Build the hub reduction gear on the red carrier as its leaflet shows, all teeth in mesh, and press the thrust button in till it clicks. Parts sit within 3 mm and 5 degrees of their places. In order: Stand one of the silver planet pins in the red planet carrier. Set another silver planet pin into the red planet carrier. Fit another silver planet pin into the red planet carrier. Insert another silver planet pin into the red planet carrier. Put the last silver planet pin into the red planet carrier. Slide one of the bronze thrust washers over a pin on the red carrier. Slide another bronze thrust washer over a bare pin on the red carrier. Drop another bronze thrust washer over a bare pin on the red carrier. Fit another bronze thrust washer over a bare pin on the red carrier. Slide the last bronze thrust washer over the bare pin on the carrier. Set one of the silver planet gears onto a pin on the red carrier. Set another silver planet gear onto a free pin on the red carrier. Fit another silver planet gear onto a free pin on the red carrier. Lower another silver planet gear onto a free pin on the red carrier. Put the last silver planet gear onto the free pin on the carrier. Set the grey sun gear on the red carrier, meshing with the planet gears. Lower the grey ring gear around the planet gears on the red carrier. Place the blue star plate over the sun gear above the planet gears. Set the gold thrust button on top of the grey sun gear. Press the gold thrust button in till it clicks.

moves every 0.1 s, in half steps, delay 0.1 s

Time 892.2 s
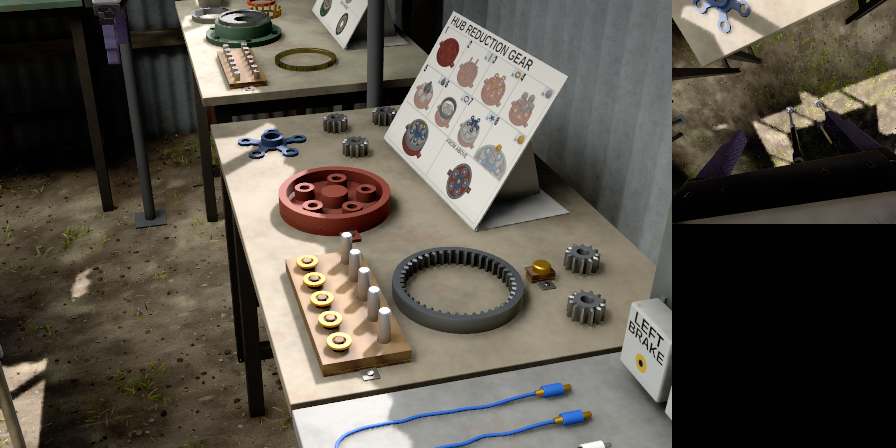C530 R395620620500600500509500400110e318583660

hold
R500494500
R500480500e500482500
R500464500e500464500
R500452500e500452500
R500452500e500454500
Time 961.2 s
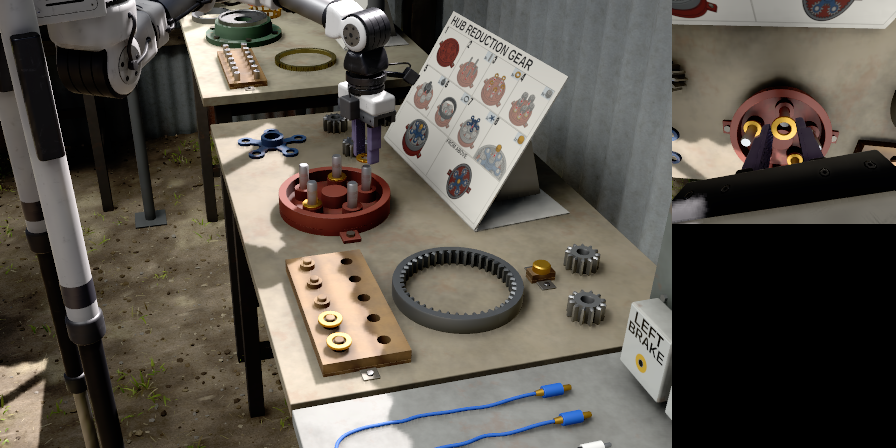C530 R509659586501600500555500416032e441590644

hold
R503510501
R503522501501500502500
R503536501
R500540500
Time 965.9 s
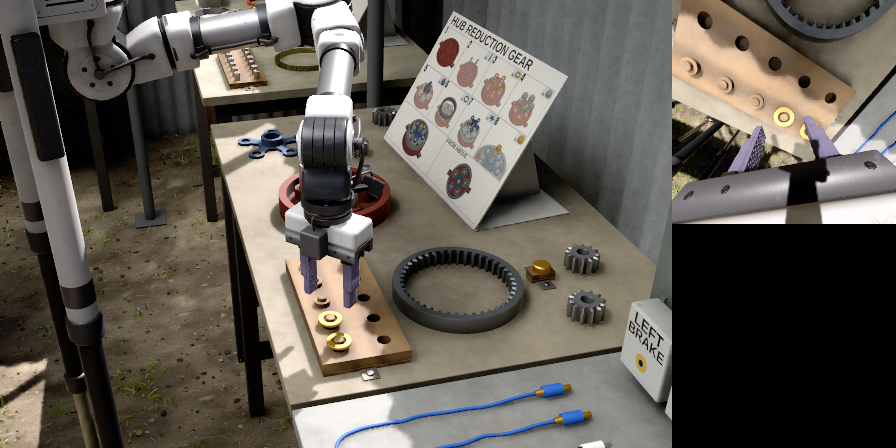C530 R495666487500600500584500446054e492591575

R500500500
hold
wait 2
R500510500
R500522500
R500534500
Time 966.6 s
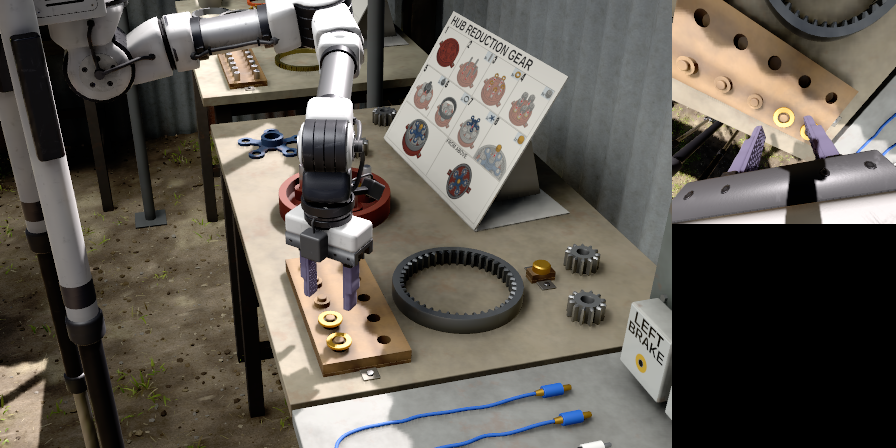C530 R494667487500600499584500446054e492591575

R501538502502500499500
R501532502
R500520500
R500510500
hold
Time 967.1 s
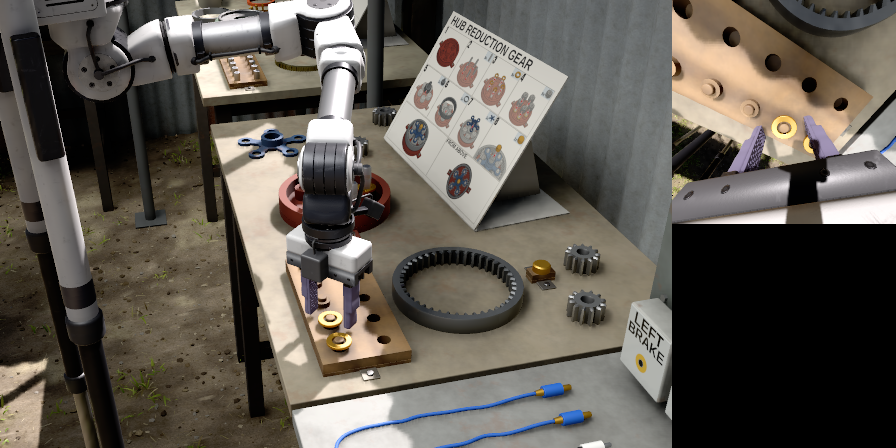C530 R495674487500600500584500446054e493595574

hold
R500500500500500500469
hold
hold
hold
hold
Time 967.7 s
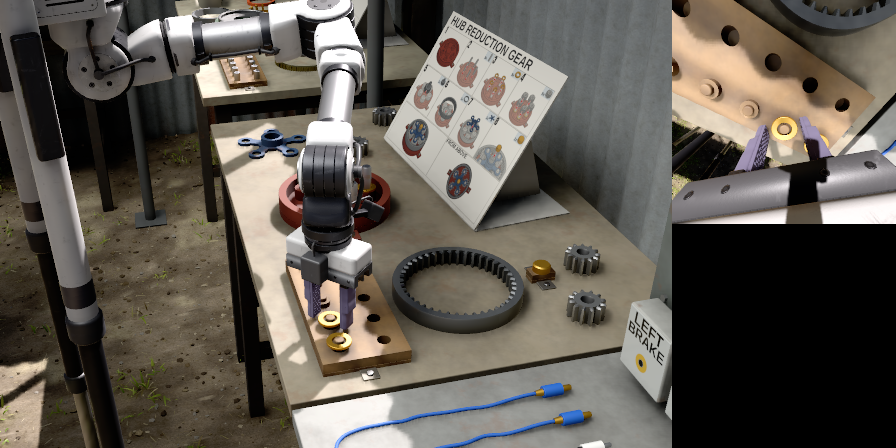C530 R494675487500600500584500446036e493595574

hold
R500490500
R500472500
R500446506
R501420514
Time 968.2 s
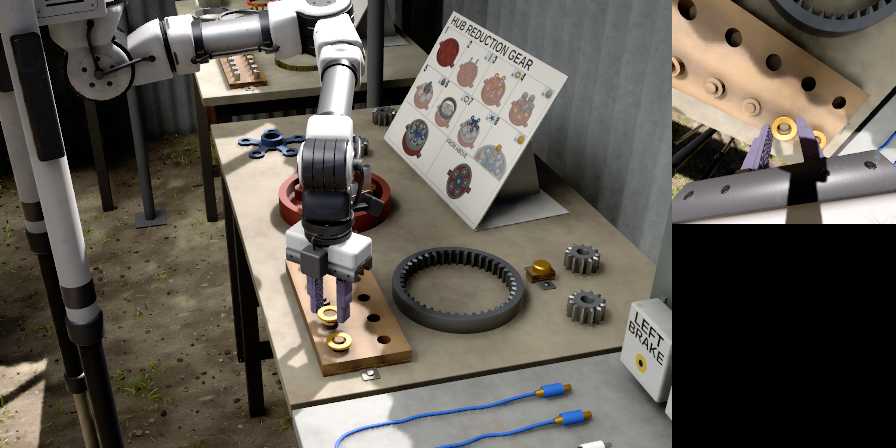C530 R494671487500600500584500446034e493594574

R504418537500492500500
R506436571500480500500
R511464599501470502500
R512484613501468502500
R512498618501468502500
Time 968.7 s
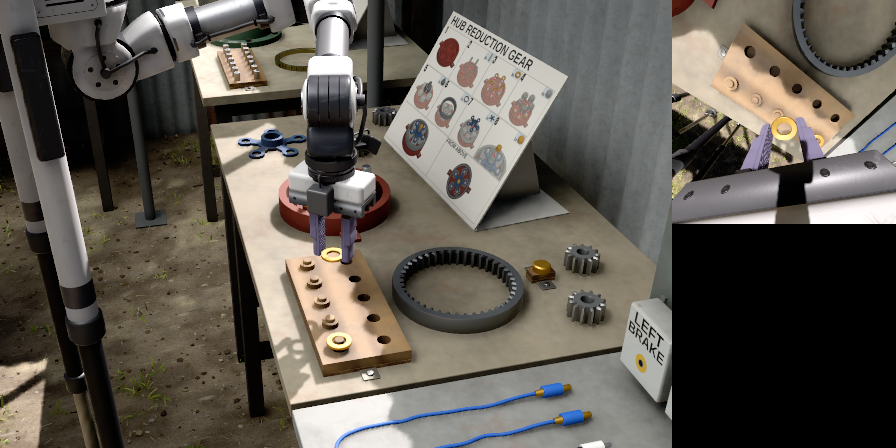C530 R496656506500600500592500461034e486584594

R513500620500468500500
R513500620500468500500
R514500617500468500500
R514502617500470500500
R513500620502470499500
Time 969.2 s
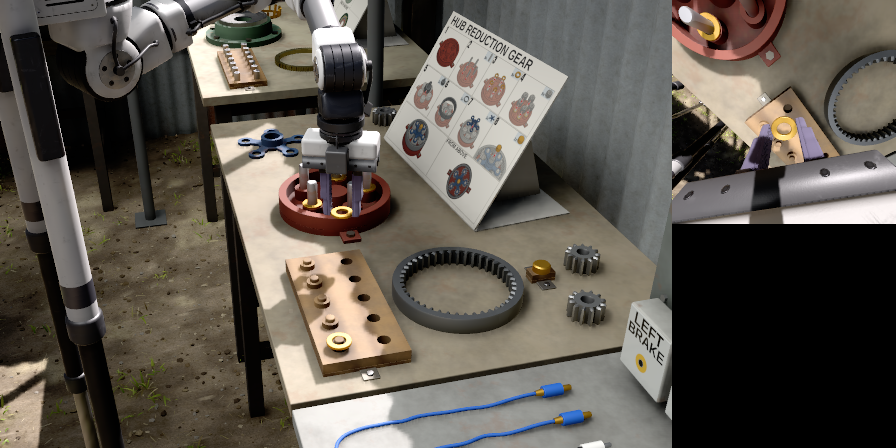C530 R499656533500600499599500486034e474582615

R513500620503470501500
R512500618503470501500
R513504609500474500500
R511508594500476500500
R508514570500480500500
